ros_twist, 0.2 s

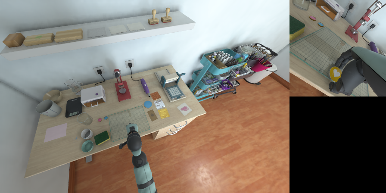R 452 28 750, -3 0 -100, 100 3 -3, 47, tips 15 16 124, 23 78 126, 5 78 125, -11 40 66, -27 37 59. Base. Head -17 57. Camera 267 -21 1508, 52 -16 -84, -30 -96 0

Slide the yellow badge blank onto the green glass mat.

twist: {linear: {x: -0.041, y: -0.003, z: 0.001}, angular: {x: 0.00, y: 0.00, z: 0.00}}
gripper: {position: 0.047}
thumb: {thumb_x: 0.000, thumb_y: 0.000, thumb_z: 0.000}
index: {index_x: 0.000, index_y: 0.000, index_z: 0.000}
middle: {middle_x: 0.000, middle_y: 0.000, middle_z: 0.000}
ring: {ring_x: 0.000, ring_y: 0.000, ring_z: 0.000}
little: {little_x: 0.000, little_y: 0.000, little_z: 0.000}
cmd_vel: {linear: {x: 0.000, y: 0.000}, angular: {z: 0.00}}
head: {pan: 0.00, tilt: 0.00}
